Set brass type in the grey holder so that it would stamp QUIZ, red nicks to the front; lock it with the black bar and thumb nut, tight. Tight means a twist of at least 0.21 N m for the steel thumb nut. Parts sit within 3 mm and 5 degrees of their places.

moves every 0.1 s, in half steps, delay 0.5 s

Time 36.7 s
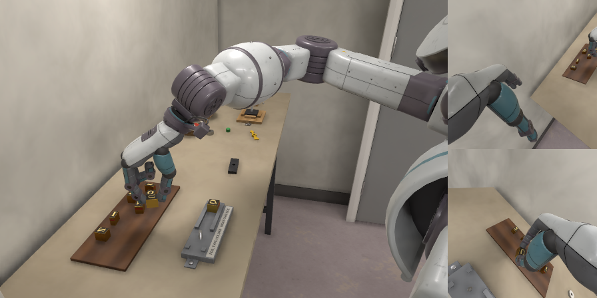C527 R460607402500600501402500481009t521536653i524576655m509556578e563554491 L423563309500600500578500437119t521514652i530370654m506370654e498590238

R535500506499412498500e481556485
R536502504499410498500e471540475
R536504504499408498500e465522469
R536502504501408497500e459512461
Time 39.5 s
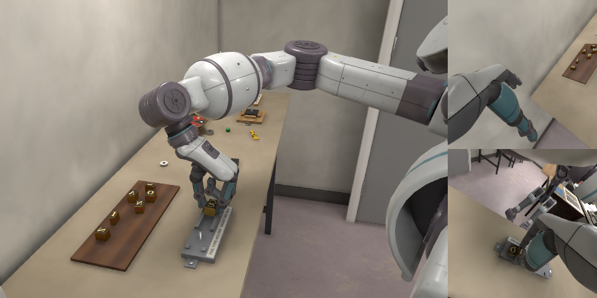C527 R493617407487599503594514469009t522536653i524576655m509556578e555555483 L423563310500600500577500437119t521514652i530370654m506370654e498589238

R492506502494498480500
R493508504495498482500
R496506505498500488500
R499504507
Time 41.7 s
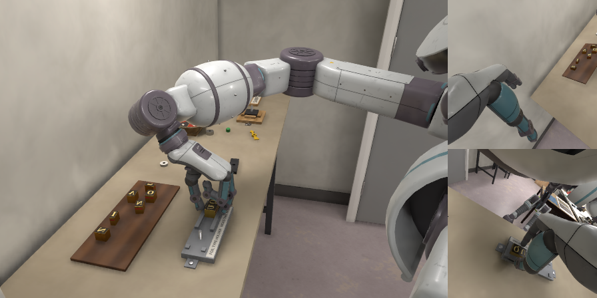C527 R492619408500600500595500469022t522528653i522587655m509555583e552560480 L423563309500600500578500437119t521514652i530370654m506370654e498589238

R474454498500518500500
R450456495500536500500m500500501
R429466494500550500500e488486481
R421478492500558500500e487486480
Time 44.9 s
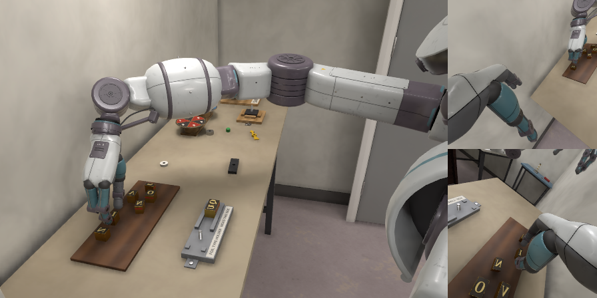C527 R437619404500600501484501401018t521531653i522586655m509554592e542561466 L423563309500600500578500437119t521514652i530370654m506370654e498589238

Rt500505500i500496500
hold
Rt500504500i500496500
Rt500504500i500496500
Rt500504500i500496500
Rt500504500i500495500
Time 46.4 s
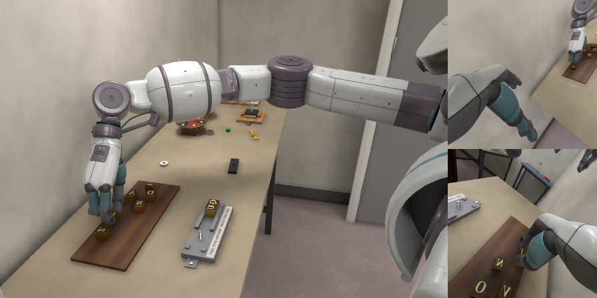C527 R437620404500600501484501401008t521538653i523579655m509554590e542562466 L423563309500600500578500437119t521514652i530370654m506370654e498589238

R530448500500478500500m500500496e504472503
R550454501500462500500e506478506
R570468499500448500500e506492511
R583482499502436499500m500502498e508498511
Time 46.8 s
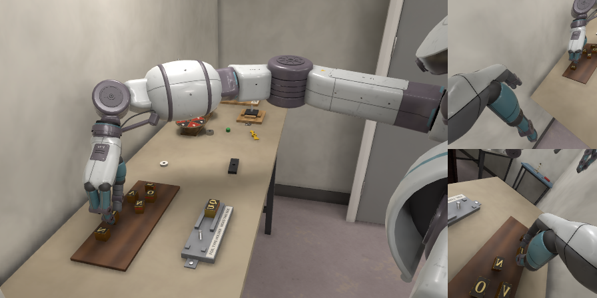C527 R437619404500600501484501401007t521538653i524578654m509554585e542562466 L423563309500600500578500437119t521514652i530370654m506370654e498589238

R588490499501432497500e504500507
R588494499501432497500e504500507
R588496499501432497500e504500507
R589502498501432497500e505504509
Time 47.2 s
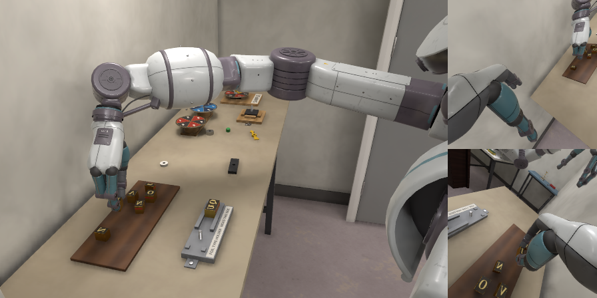C527 R442610404499600501498501400007t521538653i524578654m509554581e543557467 L423563309500600500578500437119t521514652i530370654m506370654e498589238

R589506498500432496500e504502507
R589512498500432496500e508504511
R588516499503434496500e505506509
R578526497503442496500e505512509
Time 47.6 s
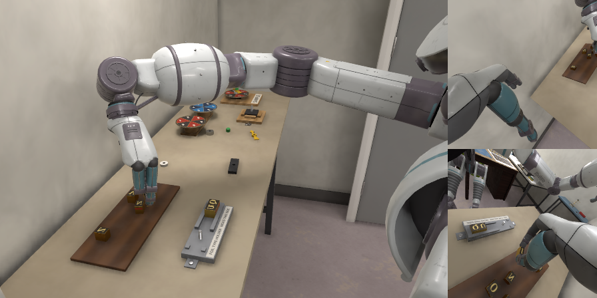C527 R459607404498600501542502409008t521538653i524578654m509556579e545556471 L423563309500600500577500437119t521514652i530370654m506370654e498589238

R563530499501452497500e502494504
R540536499501470497500e503480501
R518534500501484497500e501484497
R506522499
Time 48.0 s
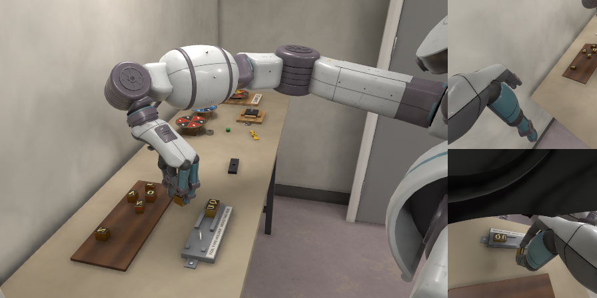C527 R477607403498600500579501438008t521538653i524578654m509556579e547557474 L423563309500600500578500437119t521514652i530370654m506370654e498589238

hold
R500500500
hold
R502500499501500502500t503516495
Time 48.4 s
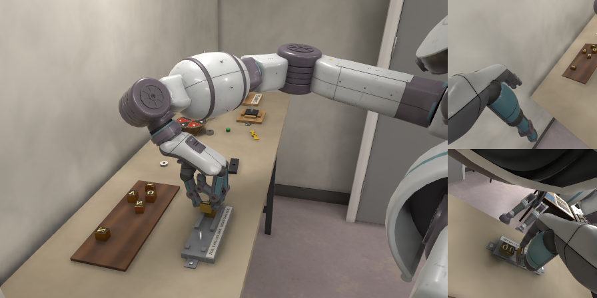C527 R490613403499600501595502468008t521538653i524578654m509556579e549556476 L423563309500600500578500437119t521514652i530370654m506370654e498589238

R502502499503502510500
R504504498505504518500
R506504499503504519500
R506504499503502514500
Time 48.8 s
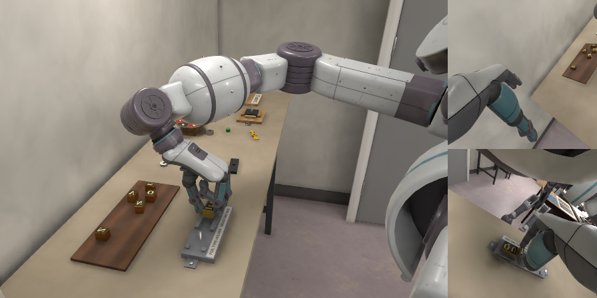C527 R491616403500600501595500470008t521538653i524578654m509556579e549555475 L423563309500600500578500437119t521514652i530370654m506370654e498589238

R504506500502500508500
R503506501
R503504501
hold
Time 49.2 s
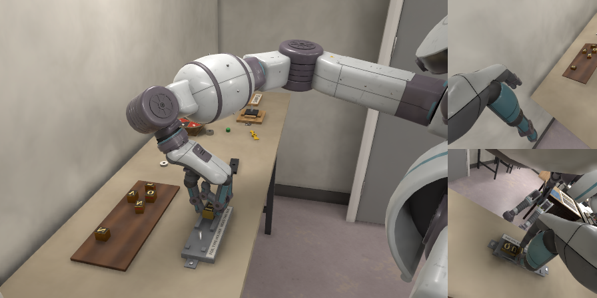C527 R491616403492600504595509469008t522539653i524578654m509556579e550554477 L423563309500600500578500437119t521514652i530370654m506370654e498589238

R501502502498500492500
R496504502495500487500
R493506504494500480500e483516482
R493508504495500482500e483512480
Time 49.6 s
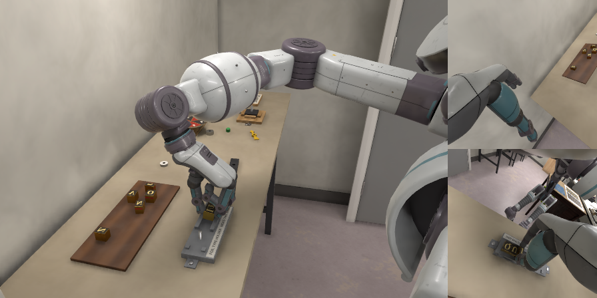C527 R491618403487599505594514469008t522538653i524578654m509556579e552554479 L423563309500600500578500437119t521514652i530370654m506370654e498589238

R497506506498500488500
R499504507
hold
hold
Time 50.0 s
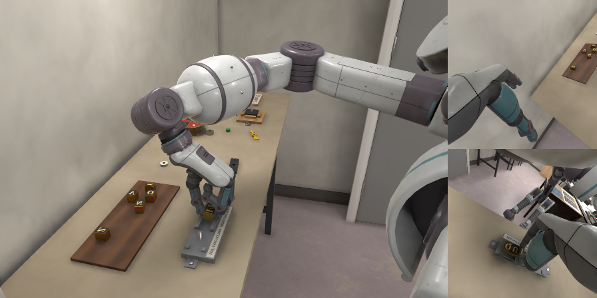C527 R491618403493600503595508469008t522538653i524578654m509556579e551555478 L423563309500600500578500437119t521514652i530370654m506370654e498589238

hold
Rt502508498i501492498
Rt500499500i500499500
Ri500501500
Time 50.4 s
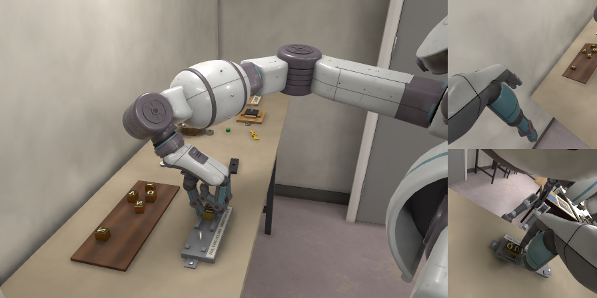C527 R491619404500600501595500469008t522538653i524578654m509556579e549557476 L423563309500600500578500437119t521514652i530370654m506370654e498589238

hold
Rt501500500i500501500
Rt500499500
R500500500t501496500i500503500
Rt500496500i500504500
Ri500503500m500500501
Ri499502500m500499506
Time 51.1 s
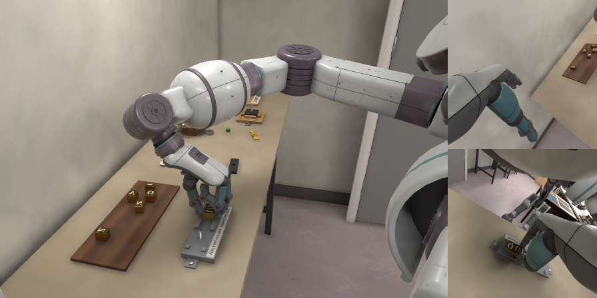C527 R491619404500600501595500468011t521536653i524580655m509556579e549557476 L423563309500600500577500437119t521514652i530370654m506370654e498589238

Rt500499500m500498509
R500498500i499501500m500498509
R500488500m499500507
R500468500500502500500m499501505
R489458497500516500500m500500503
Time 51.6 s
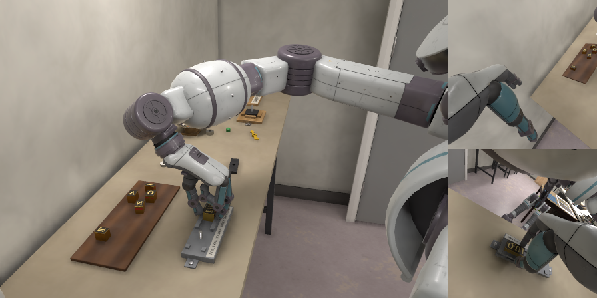C527 R491619404500600501595500468017t522532653i524584655m509556579e549557476 L423563309500600500578500437119t521514652i530370654m506370654e498589238

R474458493500542500500m500500502e507478505
R459466490500564500500e509480509
R451474489500574500500e516486517
R451484488498580501500e516492521
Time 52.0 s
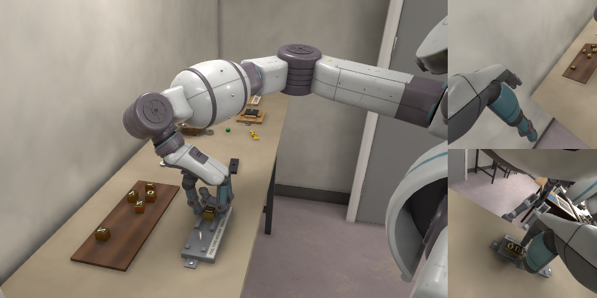C527 R491618404500600501595500469017t522532653i523585655m509554589e549557476 L423563309500600500578500437119t521514652i530370654m506370654e498589238

R448486487499582503500e523486526
R449488489499582503500e527482529
R450490486499582503500e526482527
R450494486497582504500e528476528
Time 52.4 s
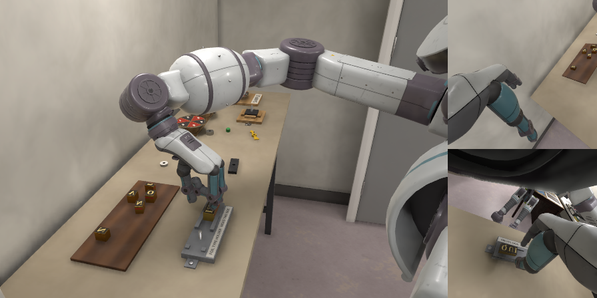C527 R486610403500600502584501445017t522532653i523585655m508554592e551553477 L423563309500600500578500437119t521514652i530370654m506370654e498589238

R448492487497584504500e526466524
R449496489497584504500e527454517
R449496489499584503500e522438504
R450496486499582503500e519418488
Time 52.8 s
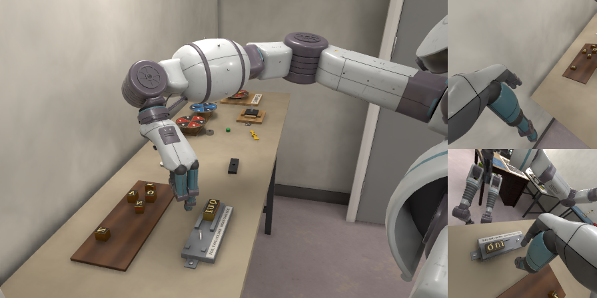C527 R476607401501600502542502409017t522532653i523585655m508554592e554550481 L423563310500600500578500437119t521514652i530370654m506370654e498589238

R449498484497582504500e515398469
R449498484498582505500
R449502484499582503500
R451502485501578502500
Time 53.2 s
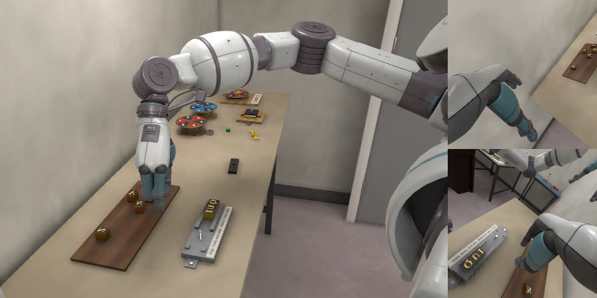C527 R465606398501600502485502401017t522532653i523585655m508554592e559543484 L423563309500600500578500437119t521514652i530370654m506370654e498589238

R455502488501572502500e494378365
R459502490502568504500e493406370
R460502494502566504500e488436384
R460504494502564504500e481464399
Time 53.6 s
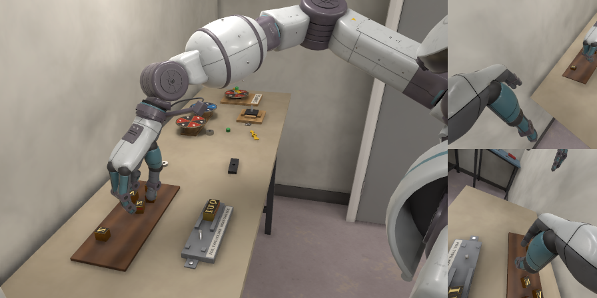C527 R454605396501600501433501426017t522532653i523585655m508554592e561523478 L423563310500600500578500437119t521514652i530370654m506370654e498589238

R460504492501564502500e476486416
R460506489501562502500e470506434
R467508493503552501500e470518452
R478512496504536503500e474520468
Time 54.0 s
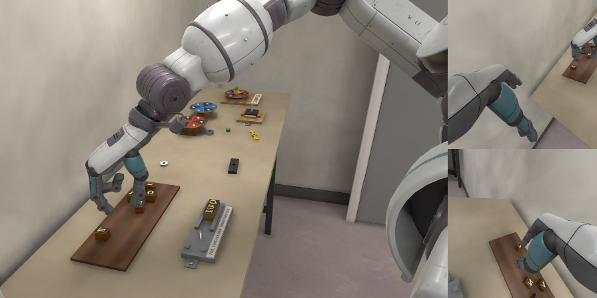C527 R445605393501600500405501468017t522532653i523585655m508554592e559501454 L423563309500600500578500437119t521514652i530370654m506370654e498589238

R487514498503520501500e483516482
Re493506490
hold
R500498500501500502500
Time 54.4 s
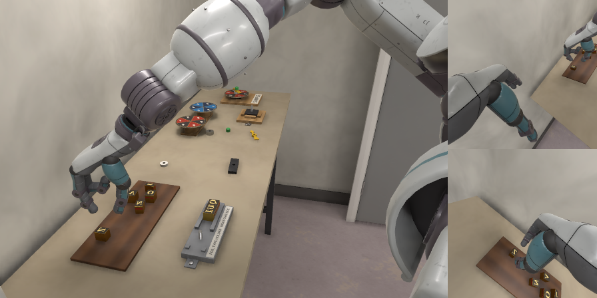C527 R437605391500600499401500512017t522532653i523585655m508554592e554498439 L423563309500600500578500437119t521514652i530370654m506370654e498589238

hold
hold
R500508500e495510507
R498516501e491520516
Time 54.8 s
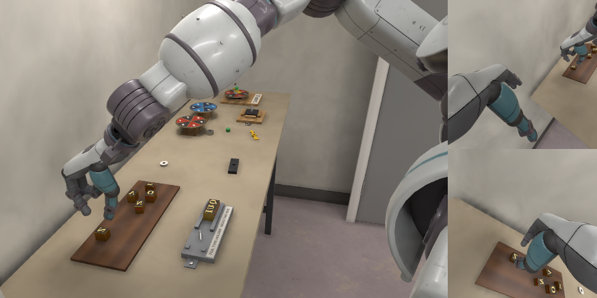C527 R434608390500600500404500529017t522532653i523585655m508554592e551502435 L423563309500600500578500437119t521514652i530370654m506370654e498589238

R498528501e486532525
R497534504e483542532
R499536503e482546534
R498534501e484546533
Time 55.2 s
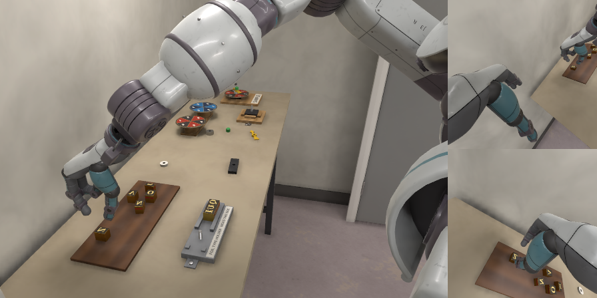C527 R434607390499600500404499529017t522532653i523585655m508554592e550502435 L423563309500600500578500437119t521514652i530370654m506370654e498589238

R500528500e487538527
R502524499e489534522
R500516500e491528518
R500514500e493526517
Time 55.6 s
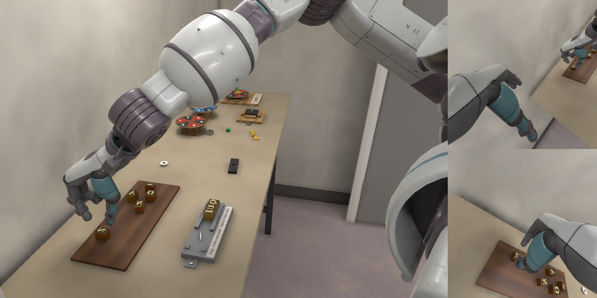C527 R434612391499600500404499529017t522532653i523585655m508554592e548507439 L423563309500600500577500437119t521514652i530370654m506370654e498590238

Re496514509
hold
hold
hold
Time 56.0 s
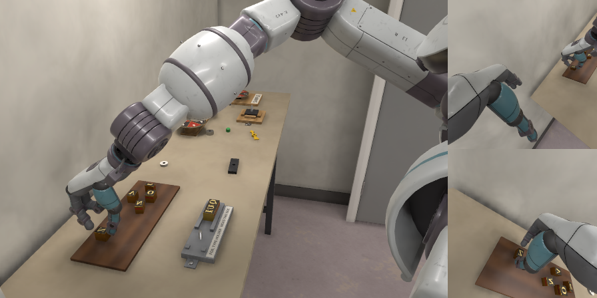C527 R433618391499600500404499529017t522532653i523585655m508554592e546515445 L423563309500600500578500437119t521514652i530370654m506370654e498589238

Ri500499500
Rt500503500i501495500
hold
Ri500495500
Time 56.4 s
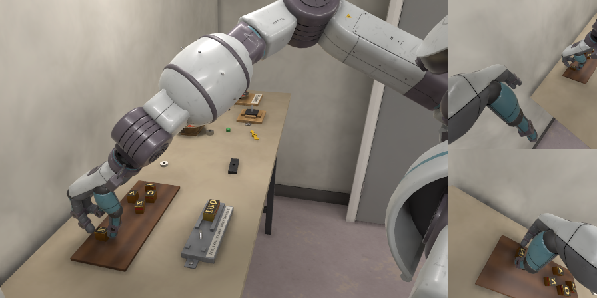C527 R433620391499600500404499529017t522532653i523585655m508554592e545518447 L423563310500600500578500437119t521514652i530370654m506370654e498589238

Rt500503500i500496500
Ri500496500
Rt500503500i501495500
Rt500502500i500497499
Rt500508498i501491497m500500497
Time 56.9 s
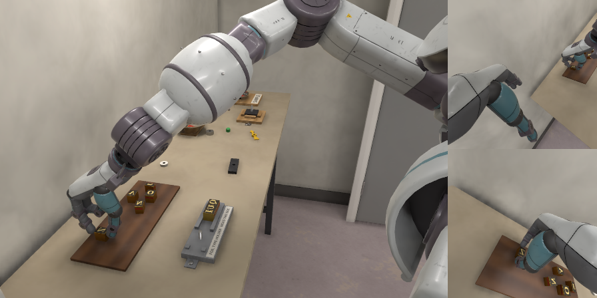C527 R433620391499600500404499529013t522534653i524581655m508554592e545518447 L423563309500600500578500437119t521514652i530370654m506370654e498589238

Rt501515496i502485495m500499496
Rt502517495i503485495
R500498500t502517495i503484495m500500496e499508507
R500494500m500500496e497518515
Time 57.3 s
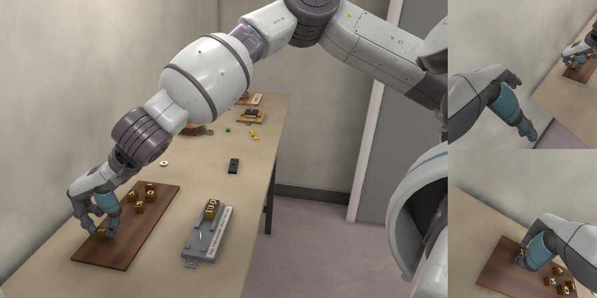C527 R433620391499600500404499529010t522535653i524578655m508554592e545518447 L423563309500600500578500437119t521514652i530370654m506370654e498589238

R500482500t502516496m500500496e500518522
R502470499502498499500m500500496e502522530
R507458501502490499500e511524546
R515454503500476500500m500500496e517528561
